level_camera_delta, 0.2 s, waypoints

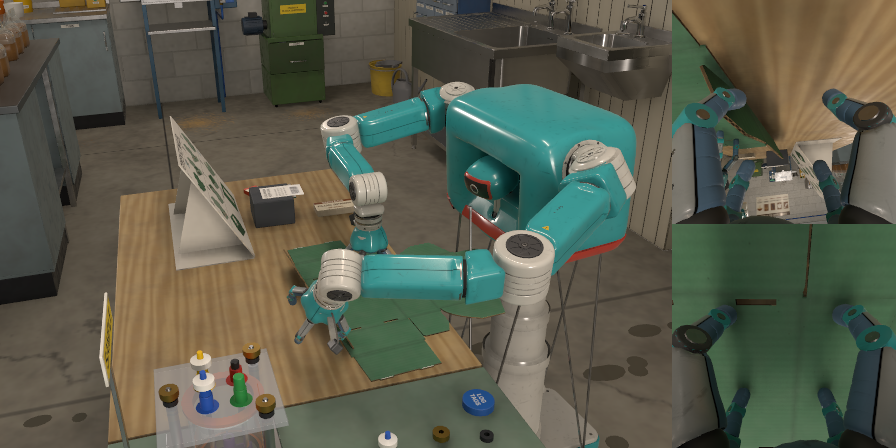R 50 763 1335, 0 100 -1, 91 -1 -42, 109, tips 0 -61 123, 62 0 122, 0 61 123, -61 0 123. L -63 701 1072, -24 76 60, -58 38 -72, 92, tips 0 53 123, 52 0 123, 0 -52 123, -53 0 123. Base. Camera 777, -1 43 90, 100 3 0

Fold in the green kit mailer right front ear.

R501511501499500500499t500501500i498500501m500500501r500500500 L515497505500500500501t500500500i500500500m500500500r500500500 B500500500
